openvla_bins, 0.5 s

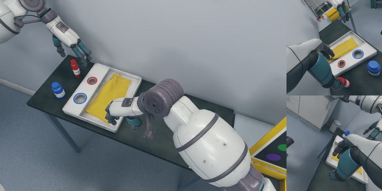R -69 103 694, -4 54 84, -93 -34 17, 57, tips 21 20 153, 30 97 154, 6 97 154. L -307 -167 831, -4 55 83, -92 -34 18, 94, tips 22 -3 153, 30 -118 155, 6 -117 154. Base. Camera 777, 4 -55 -84

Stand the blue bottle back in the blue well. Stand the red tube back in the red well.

48 82 147 128 128 128 125 128 128 128 128 128 128 128 128 128 121 124 135 128 128 128 120 128 115 128 128 142 128 128 142 128 128 128 128
